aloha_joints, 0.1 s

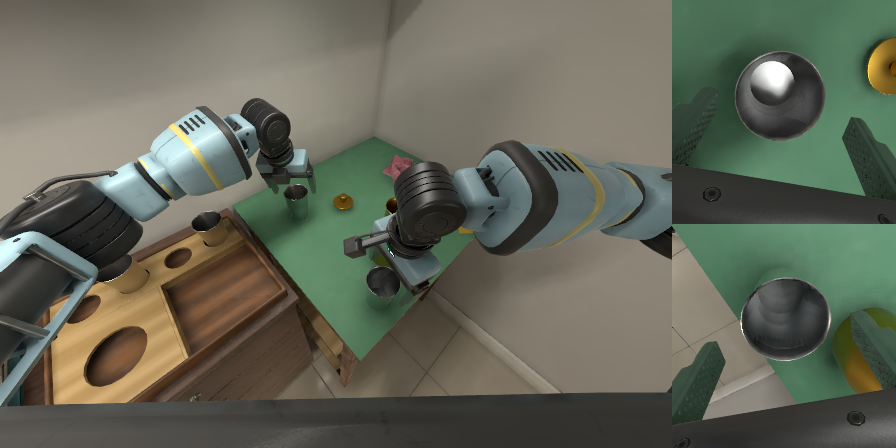R joints 116 35 -92 124 85 -87 -26, 399 -108 115, 6 3 -100, 90 43 7, 95. L joints 106 18 -75 67 69 -83 43, 666 104 112, 25 -10 -96, -9 -99 8, 95. Torso joints 405. Base. Camera 192 -1 507, 66 -1 -75, -2 -100 0
[1.854, 0.315, -1.309, 1.173, 1.210, -1.445, 0.742, 0.86, 2.022, 0.617, -1.597, 2.172, 1.480, -1.520, -0.456, 0.86, 0.405, 0.000, 0.000, 0.000]

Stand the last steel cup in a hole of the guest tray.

[1.816, 0.277, -1.317, 1.087, 1.181, -1.387, 0.701, 0.86, 1.962, 0.593, -1.637, 2.154, 1.395, -1.485, -0.444, 0.86, 0.405, 0.000, 0.000, 0.000]
